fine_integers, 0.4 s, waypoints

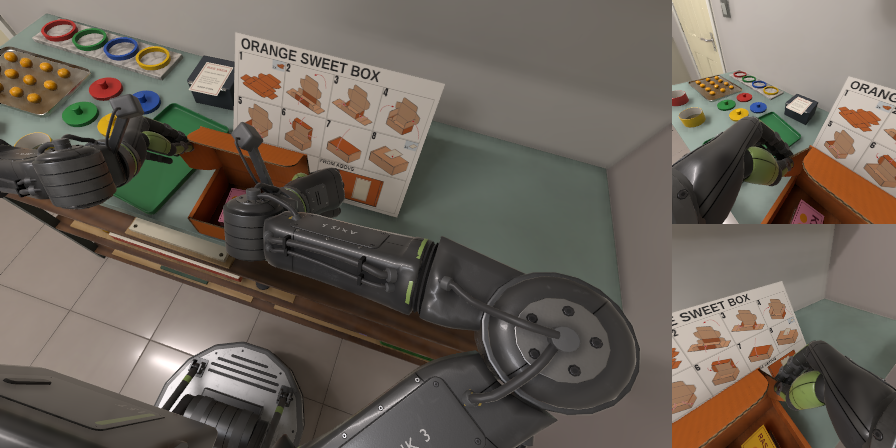R 496 -140 1045, 54 37 -75, 57 -82 1, 0, tips 17 43 123, 21 55 126, 4 54 125, -12 54 120, -27 51 110. L 495 102 1045, 55 -37 -75, -58 -82 -2, 0, tips 16 -43 123, 21 -55 126, 5 -55 125, -12 -58 120, -28 -51 109. Base. Camera 184 -249 1510, 46 7 -89, 28 -96 6
49582,-14027,104494,-26429,-8294,-9925,0,1673,4254,12299,2096,5465,12563,440,5433,12458,-1198,5371,11976,-2716,5146,10967,49529,10190,104528,26296,-8472,10043,0,1608,-4296,12297,2065,-5458,12556,541,-5545,12466,-1194,-5804,11963,-2752,-5129,10919,0,0,0

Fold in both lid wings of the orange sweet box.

49412,-11758,104234,-26766,-7615,-9872,0,1593,5155,11999,2058,4419,12221,412,5188,12372,-1198,5468,12077,-2703,5144,10968,49389,8038,104442,26583,-7786,10089,48,1807,-5211,11962,2050,-4433,12171,405,-5156,12273,-1194,-5854,12063,-2759,-5123,10920,8,4,1
